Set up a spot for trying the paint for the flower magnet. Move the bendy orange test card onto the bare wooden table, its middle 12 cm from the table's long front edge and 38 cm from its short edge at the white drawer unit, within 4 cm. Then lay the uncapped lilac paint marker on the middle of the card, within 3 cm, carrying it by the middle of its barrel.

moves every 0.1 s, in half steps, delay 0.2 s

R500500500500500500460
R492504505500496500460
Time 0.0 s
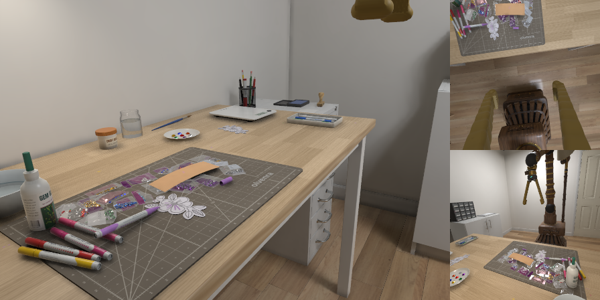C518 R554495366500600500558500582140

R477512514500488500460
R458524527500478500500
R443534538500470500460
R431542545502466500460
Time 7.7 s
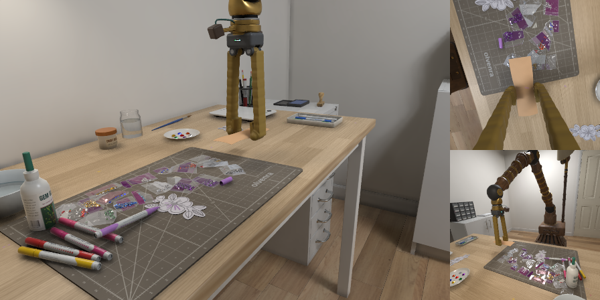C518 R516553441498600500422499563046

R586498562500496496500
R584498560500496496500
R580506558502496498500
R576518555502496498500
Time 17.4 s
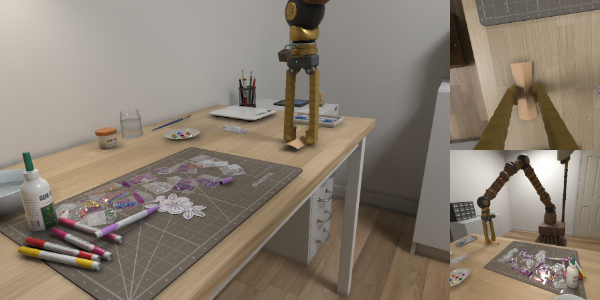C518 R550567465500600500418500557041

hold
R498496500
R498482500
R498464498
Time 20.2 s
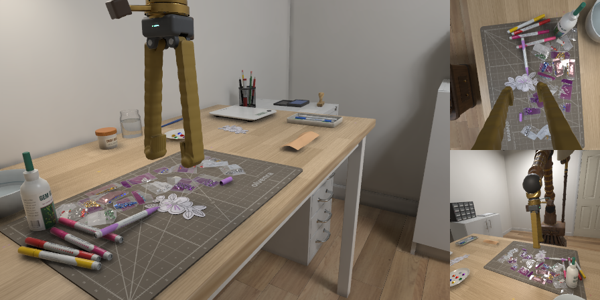C518 R472546378496600493416500555062

R463510457496500504500
R476512474
R489508489
R498502498498498502500
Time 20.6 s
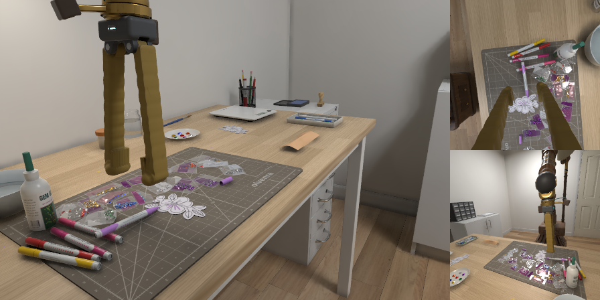C518 R462548367494599491416500555062

hold
hold
R498514498500500500460
R496532496500500500460
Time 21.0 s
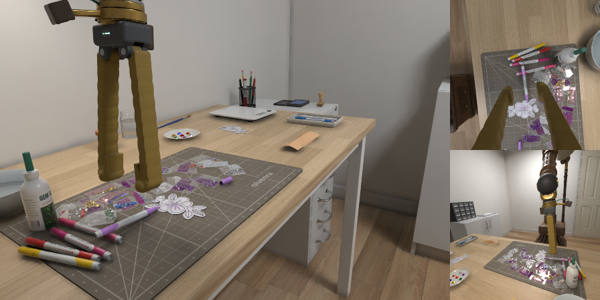C518 R461549366494599490416500554062

R496540496500500500460
R498540496
R498540496
R498536498500500502460
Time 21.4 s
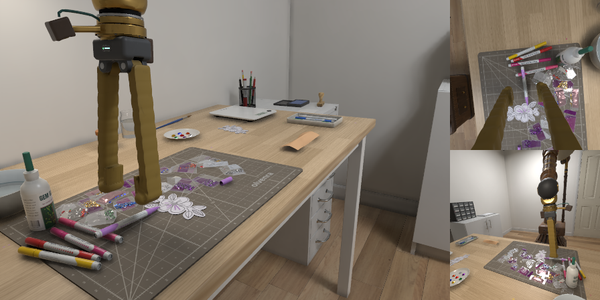C518 R461555365494599490416500554062

R498526498500500502465
R498520498
R498514498
R498508500
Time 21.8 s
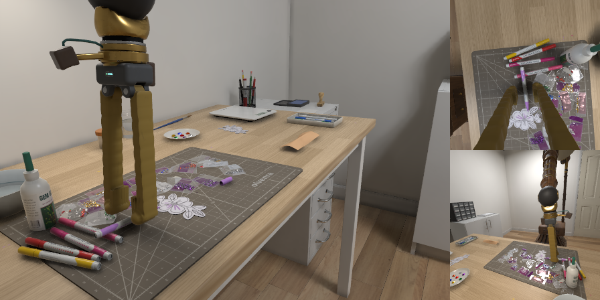C518 R460562365493599490416500554036

R500504500
hold
hold
hold
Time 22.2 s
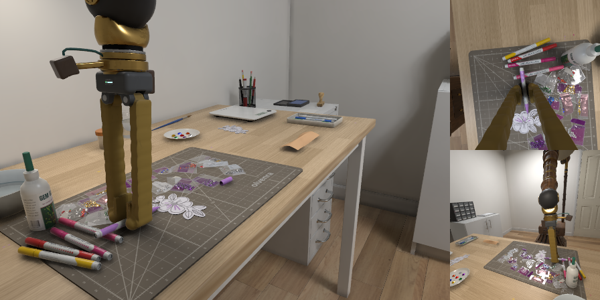C518 R460565364493599490416500554018

hold
hold
R500500500500500500489
hold
hold
R500498500
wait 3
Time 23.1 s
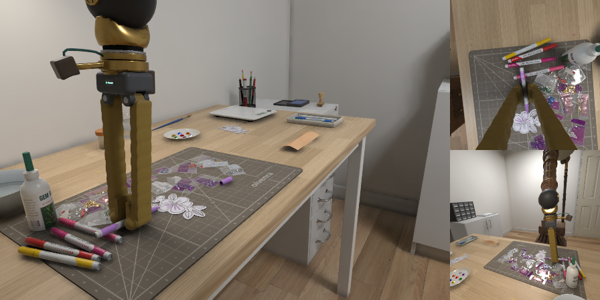C518 R460565364493599490416500554009

hold
R500494500
R500484500
R500472500
R500462500
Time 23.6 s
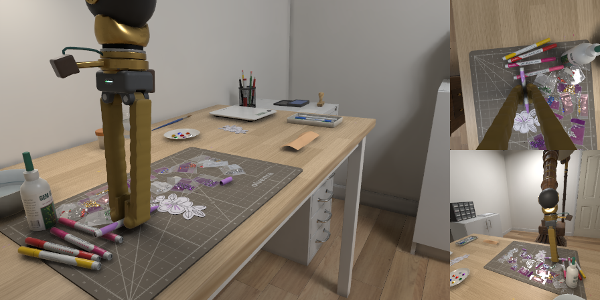C518 R460563364493599490416500554008

R500458500
R500462500
R500474500
hold
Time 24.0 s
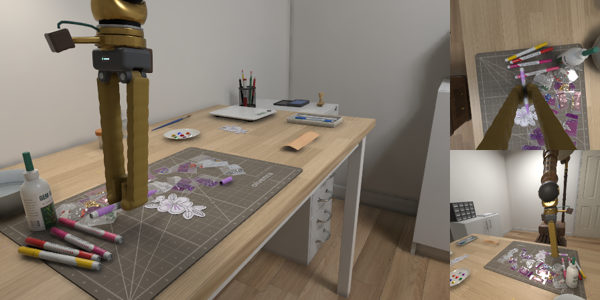C518 R460556364493599490416499554008

hold
hold
hold
R513498513
R528498528500502498500
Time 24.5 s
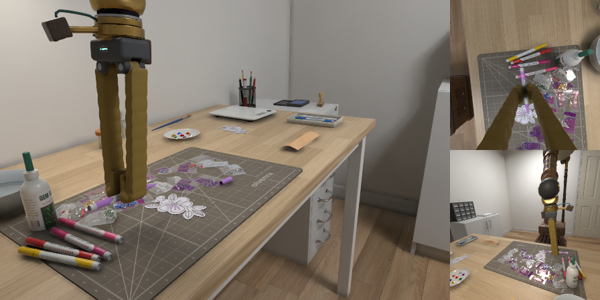C518 R460554364493599490416500554008

R543498547502502498500
R556498560
R565496571504502498500
R569496575504502496500
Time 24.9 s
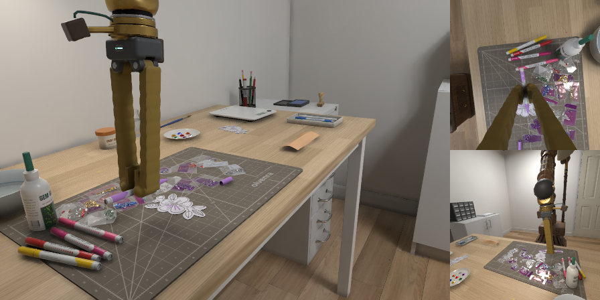C518 R467553372494599491416500555008

R571498577
R571498577504502496500
R571498577
R571496577504500496500
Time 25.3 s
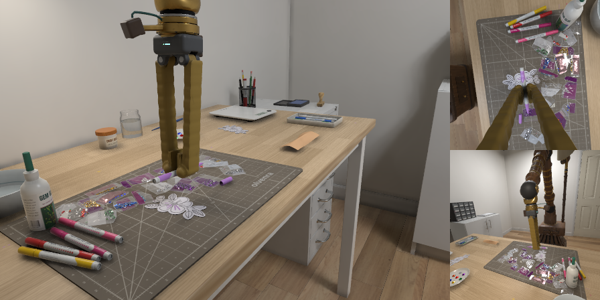C518 R483553390494600492417500556008

R571496577504500496500
R571496577504502496500
R571498577504502496500
R571498575504502496500
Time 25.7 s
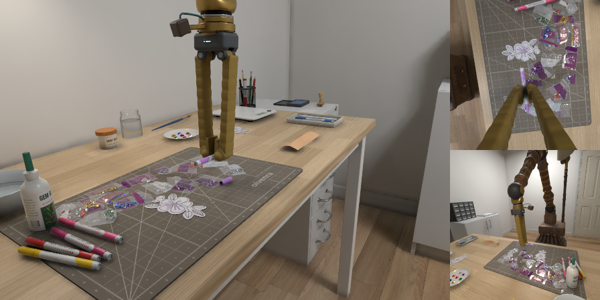C518 R498552407496600494417500556008

R571498577506502494500
R571498577
R569498577504500496500
R569496577504502496500
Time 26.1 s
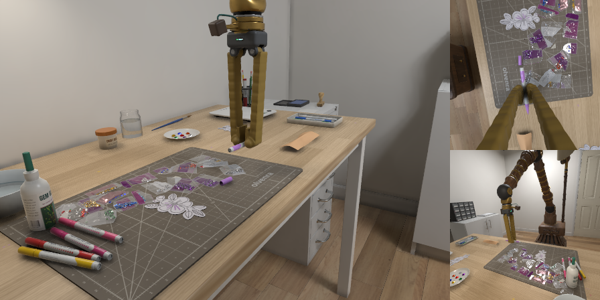C518 R514552425498600497418500557008

R571496577504502496500
R571498577504502496500
R569498577
R569498575
